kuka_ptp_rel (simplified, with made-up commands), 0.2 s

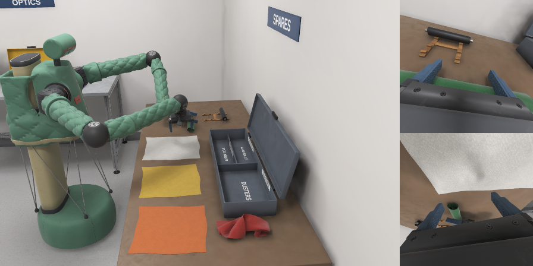R joints 87 55 -85 102 106 -74 -55, 789 -239 869, 0 42 -91, -98 -16 -7, 110. L joints 101 24 -120 109 14 -77 -65, 875 -2 836, 95 2 -30, 2 -100 0, 109. Torso joints 508. Base. Camera 849 -2092 1686, 2 91 -42, 100 -3 -2

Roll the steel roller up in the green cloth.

L: PTP_REL {A1 -0.07, A2 -0.24, A3 0.31, A4 -1.87, A5 1.80, A6 2.02, A7 -1.22}
